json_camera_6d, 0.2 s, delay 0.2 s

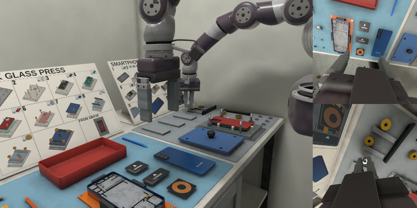R 151 1 1060, 3 92 39, 100 -1 -5, 15. L 10 16 524, 3 97 26, 65 -22 73, 88. Base. Camera 322, -4 -97 -25
{"right": {"position": [0.151, 0.001, 1.060], "rotation": [0.044, -0.389, 0.920, 0.999, -0.010, -0.052], "gripper": 0.015}, "left": {"position": [0.010, 0.016, 0.524], "rotation": [-0.759, -0.145, 0.635, 0.650, -0.215, 0.728], "gripper": 0.088}, "base": [0.000, 0.000, 0.000]}

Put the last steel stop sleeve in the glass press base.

{"right": {"position": [0.188, -0.008, 0.976], "rotation": [0.215, -0.388, 0.896, 0.975, 0.027, -0.223], "gripper": 0.009}, "left": {"position": [0.010, 0.016, 0.523], "rotation": [-0.759, -0.147, 0.634, 0.650, -0.217, 0.728], "gripper": 0.088}, "base": [0.000, 0.000, 0.000]}
